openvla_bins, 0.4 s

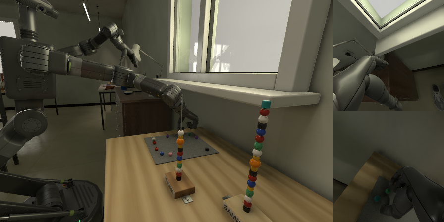R 105 100 763, -7 93 37, 95 -6 31, 16, tips 17 25 107, 17 69 108, 6 43 74, -10 40 66, -22 39 59. L -247 -301 977, -2 97 25, -74 15 -65, 96, tips 15 12 123, 21 -106 124, 4 -106 125, -13 -107 122, -28 -104 102. Camera 315, 2 -97 -25

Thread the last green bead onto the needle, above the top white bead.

134 136 129 128 128 128 32 128 133 128 128 124 128 128 128 128 128 128 128 128 128 128 128 128 128 128 128 128 255 128 128 128 128 128 128 128 128 128 128 128 128 128 128 128
